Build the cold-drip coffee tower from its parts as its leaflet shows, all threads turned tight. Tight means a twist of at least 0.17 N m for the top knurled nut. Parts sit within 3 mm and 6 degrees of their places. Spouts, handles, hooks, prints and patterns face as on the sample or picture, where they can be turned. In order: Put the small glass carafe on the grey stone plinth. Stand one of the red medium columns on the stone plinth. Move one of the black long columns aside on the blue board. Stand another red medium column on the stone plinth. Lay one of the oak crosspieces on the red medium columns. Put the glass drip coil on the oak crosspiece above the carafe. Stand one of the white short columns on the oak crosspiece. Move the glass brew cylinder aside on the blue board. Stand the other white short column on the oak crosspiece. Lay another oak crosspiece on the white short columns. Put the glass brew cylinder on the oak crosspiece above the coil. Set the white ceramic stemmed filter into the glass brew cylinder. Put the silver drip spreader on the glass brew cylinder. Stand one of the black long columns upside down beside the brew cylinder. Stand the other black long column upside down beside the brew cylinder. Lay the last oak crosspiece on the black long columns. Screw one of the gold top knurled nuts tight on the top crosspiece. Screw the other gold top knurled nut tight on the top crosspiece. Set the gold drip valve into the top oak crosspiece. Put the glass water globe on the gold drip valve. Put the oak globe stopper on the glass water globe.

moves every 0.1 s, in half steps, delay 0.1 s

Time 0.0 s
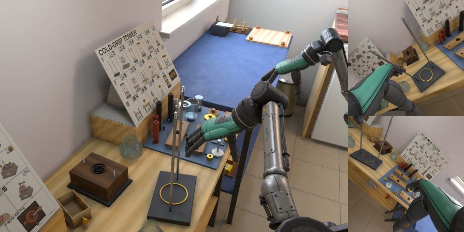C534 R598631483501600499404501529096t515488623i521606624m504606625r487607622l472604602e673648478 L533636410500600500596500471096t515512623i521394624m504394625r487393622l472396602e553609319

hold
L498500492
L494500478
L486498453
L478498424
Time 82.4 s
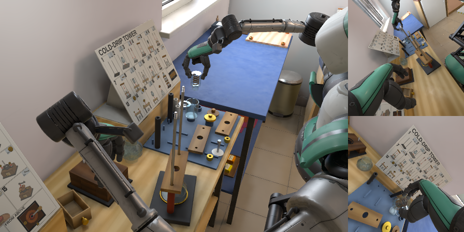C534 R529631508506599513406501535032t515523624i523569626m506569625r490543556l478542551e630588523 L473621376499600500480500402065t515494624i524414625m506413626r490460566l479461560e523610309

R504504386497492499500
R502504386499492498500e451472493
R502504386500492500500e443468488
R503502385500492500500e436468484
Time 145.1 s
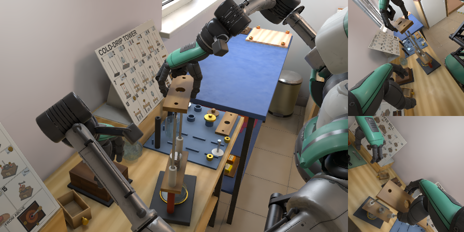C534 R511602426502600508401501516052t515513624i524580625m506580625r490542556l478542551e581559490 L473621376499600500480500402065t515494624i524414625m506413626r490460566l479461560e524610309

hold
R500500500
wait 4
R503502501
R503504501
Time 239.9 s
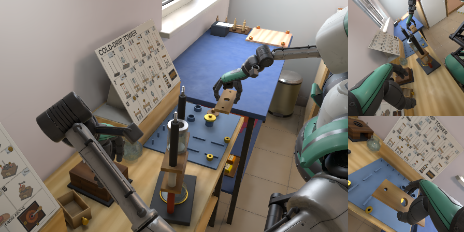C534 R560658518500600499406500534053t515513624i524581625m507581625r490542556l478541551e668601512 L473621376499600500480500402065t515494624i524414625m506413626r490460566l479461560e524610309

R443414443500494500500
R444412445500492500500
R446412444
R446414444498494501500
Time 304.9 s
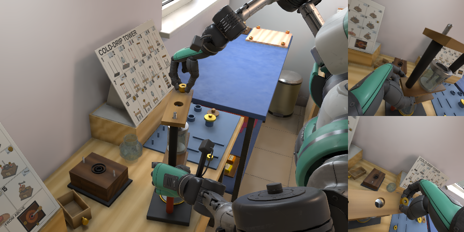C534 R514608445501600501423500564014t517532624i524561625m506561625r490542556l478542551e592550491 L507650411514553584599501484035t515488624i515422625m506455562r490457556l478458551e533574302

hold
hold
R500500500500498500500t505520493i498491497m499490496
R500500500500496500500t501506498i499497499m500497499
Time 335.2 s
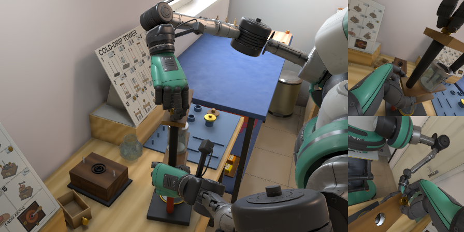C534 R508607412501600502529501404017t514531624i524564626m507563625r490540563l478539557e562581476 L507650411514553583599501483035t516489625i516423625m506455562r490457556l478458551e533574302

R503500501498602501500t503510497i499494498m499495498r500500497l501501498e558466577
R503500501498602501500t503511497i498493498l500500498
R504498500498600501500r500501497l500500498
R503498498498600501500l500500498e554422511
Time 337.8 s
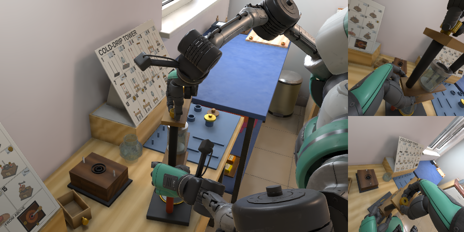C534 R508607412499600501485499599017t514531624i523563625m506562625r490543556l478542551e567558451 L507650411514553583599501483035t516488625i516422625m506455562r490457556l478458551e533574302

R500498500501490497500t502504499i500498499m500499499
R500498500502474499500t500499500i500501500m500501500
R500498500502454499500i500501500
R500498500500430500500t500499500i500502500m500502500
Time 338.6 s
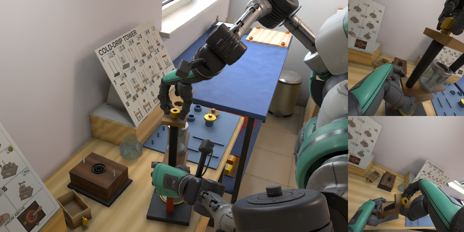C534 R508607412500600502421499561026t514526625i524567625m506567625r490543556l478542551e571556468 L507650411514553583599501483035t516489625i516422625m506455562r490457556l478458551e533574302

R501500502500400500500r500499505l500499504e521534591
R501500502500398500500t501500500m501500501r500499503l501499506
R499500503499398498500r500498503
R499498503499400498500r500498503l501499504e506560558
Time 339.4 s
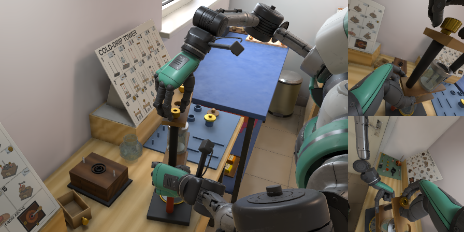C534 R508607412501600502430502429030t515524624i524569625m507569626r490539565l479539559e575576495 L507650411514553583599501483035t516489625i516423625m506455562r490457556l478458551e533574302

R497500499499398498500e461546463
R499502498500398500500
R501500497500398500500
R501500497500398500500
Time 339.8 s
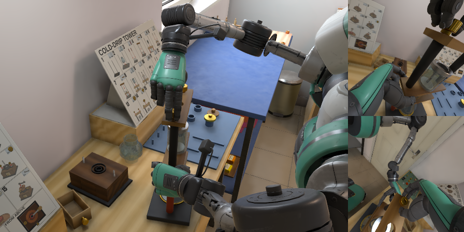C534 R508607412501600502496502400030t515524624i524569625m507569626r490540566l479539560e567586488 L507650411514553583599501483035t516489625i516423625m506455562r490457556l478458551e533574302

R499500498500400500500e462490401
R501500497500414500500e477468411
R502498499501434502500e487460426
R501498502501462502500
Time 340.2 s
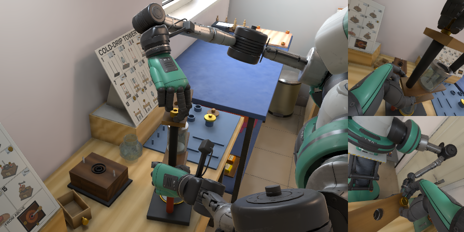C534 R508607412501600500557500418030t515524624i524569625m507569626r490540566l479539560e559585470 L507650411514553583599501483035t516489625i516423625m506455562r490457556l478458551e533574302

hold
hold
R500498500503500501500
hold
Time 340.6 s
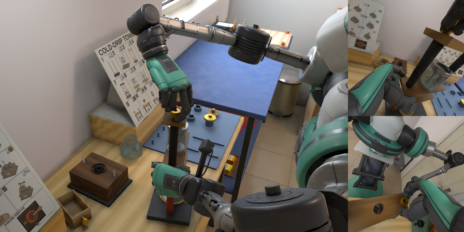C534 R508607412501600501566500425030t515524624i524569625m507569626r490540566l479539560e558582464 L507650411514553583599501483035t516489625i516423625m506455562r490457556l478458551e533574302

hold
R500500500500504500500t500503500i500497500m500496500e501492506
R500500500500506500500t500506500i500495500m500494500e506492510
R501500502500508500500i500495500m500494500e504496514
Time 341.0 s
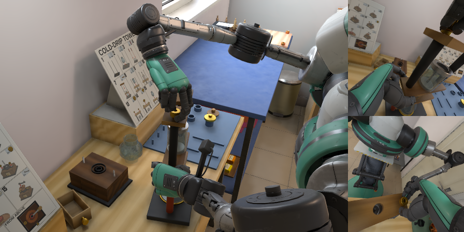C534 R508607412500600502565501424026t515526625i524567625m507567626r490540566l479539560e558581464 L507650411514553584599501483035t516489625i516423625m506455562r490457556l478458551e533574302

R503498501500508500500t500505500i500497500m500494500
R500500500500508500500t500505500i500501500m500499500
R500500500500512500500t501502499i500498499m500498498
R501500502500526500500t501506498i499495499m500496498r500500499l500500499
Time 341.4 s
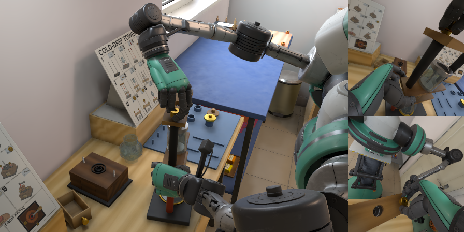C534 R508607412501600502561501421020t515530625i524566626m507563626r490540566l479539560e559581466 L507650411514553583599501483035t516489625i516423625m506455562r490457556l478458551e533574302

R501500502498544501500t501510496i499492498m499494497r500500497l501500497
R501498502498570501500t501509498i499494499e529494581
R501498502500590500500t502510497i499494498r500500497l501501497
R504498502500600500500m500496499r500500497e554476589
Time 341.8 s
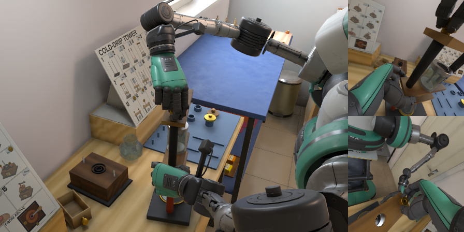C534 R508607412501600502526502404017t514531624i524564626m506561624r491540563l479539557e562581477 L507650411514553583599501483035t516489625i516423625m506455562r490457556l478458551e533574302

R503500501498604501500i499493498l500500498
R503498501499604503500r500500497l500500498e560444554
R503498501499602503500
R504498500498602501500m500497499r500501497l500501498e557416509
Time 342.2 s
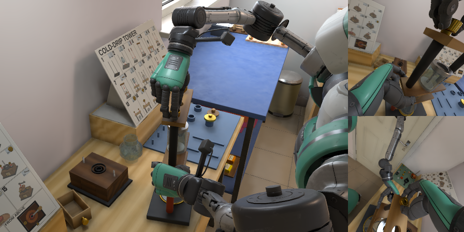C534 R508608412501600502455503411016t514531624i524564625m506561625r491540559l479540554e573574492 L507650411514553583599501483035t516489625i516423625m506455562r490457556l478458551e533574302

R503498498498604501500
R503498498500604500500e543402452
R502498496501602502500t504510498r499501499l500501498
R502498496501604502500
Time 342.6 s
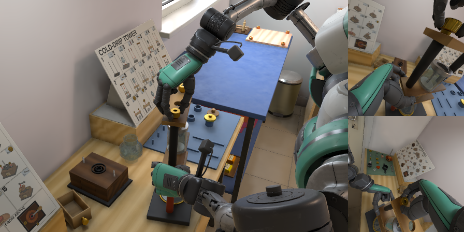C534 R508608413502600501406502465016t513531624i524564625m506561625r491541557l479541552e583556489 L507650411514553583599501483035t516489625i516423625m506455562r490457556l478458551e533574302

R502498496501604502500
R501498497503604501500i498494498r500502499e487466404
R501498497502604499500
R498498497502604499500e459508412
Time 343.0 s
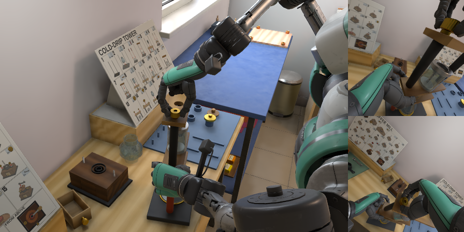C534 R509608413501600501407501537016t514531624i524564625m506561625r490543556l478542551e585544472 L507650411514553583599501483035t516489625i516423625m506455562r490457556l478458551e533574302

R498498497503604501500e438538428
R498500497503604501500e424566443
R499500498500602500500e425578448
R499500498500588500500t505511497
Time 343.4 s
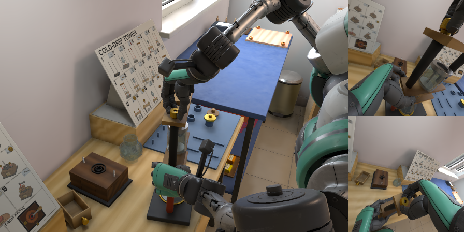C534 R508607412500600501455499589017t513531624i523563625m506561625r490543556l478542551e574550458 L507650411513553583599501484035t516489625i516422625m506455562r490457556l478458551e533574302

R499500498502570499500
R501498497502540499500
hold
hold
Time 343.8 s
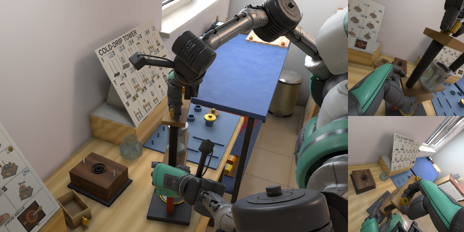C534 R508607412500600502495498600016t513531624i523564625m506561625r490543556l478542551e567559449 L507650411514553584599501483035t516489625i516422625m506455562r490457556l478458551e533574302

R499498498499508498500e502498485
R499500498499520498500e507492470
R499500498502542499500e515490441
R500498500500548500500e513492438
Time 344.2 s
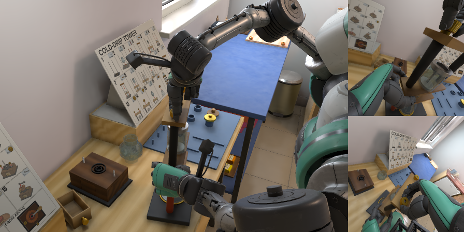C534 R509607412500600501505499600016t513531624i523564625m506561625r490543556l478542551e568558446 L507650411514553583599501483035t516489625i516422625m506455562r490457556l478458551e533574302

R500498500500530500500
hold
hold
R497498499499496498500t504508498i499495499m500498499
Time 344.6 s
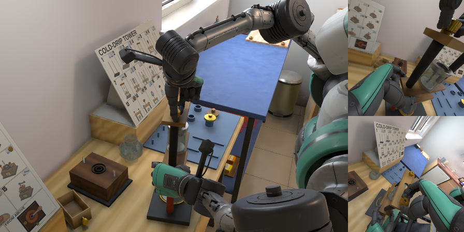C534 R509607412500600502523498597017t514531624i523564625m506561625r490543556l478542551e569557438 L507650411514553583599501483035t516489625i516423625m506455562r490457556l478458551e533574302

R497498499499490498500t501503500i500498500m500499500
R497498499499474498500t500499500i500501500m500501500e499496524
R500500500499454498500t500499500m500501500e496494547
R500500500499426498500t500498500i500502500m500502500e492502581
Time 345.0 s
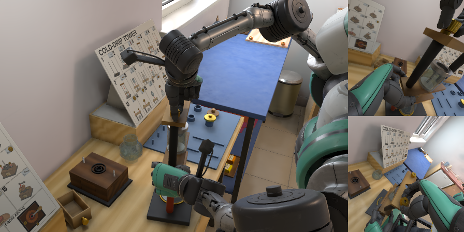C534 R508607412501600501511499599019t513530624i524565625m506562625r490543556l478542551e569556440 L507650411514553583599501483035t516489625i516422625m506455562r490457556l478458551e533574302

R501500502499406498500t500498500i500503500m500502500e488514605
R499498503500396500500t500496500i500504500m500504500
R501498502498396501500i500501500
R503498501498394501500 Lt502467493
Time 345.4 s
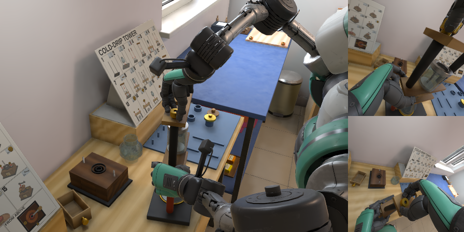C534 R508607413501600501447500585026t513526624i524568625m506566625r490543556l478542551e568557459 L507650411514553583599501483035t516489625i516423625m506455562r490457556l478458551e533574302

R503500501500394500500t501499500m500502500r500498502l500499502
R501500502500396500500i500501500r500499504l500499503
R501500502498396501500t501500500i500501500r500497504l501497504e523538589
R501500502498396501500t501500500r500499505l501499505
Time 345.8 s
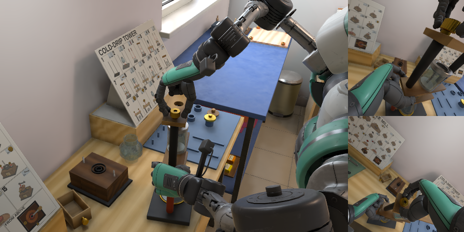C534 R508607412501600501403501526029t514525624i524568625m506568625r490542559l478541553e572561479 L507650411514553583599501483035t516489625i516423625m506455562r490457556l478458551e533574302

R501500502500394500500r500500504
R498500501499394498500r500500504l500500503
R497500502499394498500e492568533
R497502499497396499500r500500502l500500502
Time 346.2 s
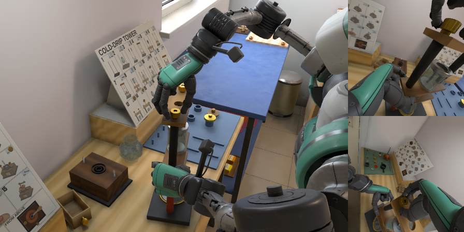C534 R508607412501600502417502444029t515525624i524569625m506568625r490540564l479539558e574576495 L507650411514553583599501484035t516489625i516423625m506455562r490457556l478458551e533574302

R499500498497396499500r500500502
R499502498499394498500
R499500498500392500500e457536449
R499500498498394501500e457510435
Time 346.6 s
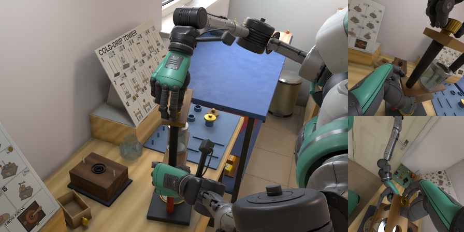C534 R508607412502600501469502405029t515525624i524569625m506568625r490540566l479539559e569585492 L507650411514553583599501484035t516489625i516423625m506455562r490457556l478458551e533574302

R499498498498396501500
R501498497500410500500
R501502497500430500500
R500500500501460502500
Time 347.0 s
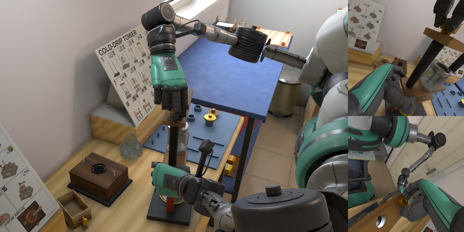C534 R508607412501600500537500407029t515525624i524569625m506568625r490540566l479539559e561587477 L507650411514553583599501484035t516489625i516423625m506455562r490457556l478458551e533574302

hold
hold
hold
R502500499500504500500t500503500i500497500m501497500
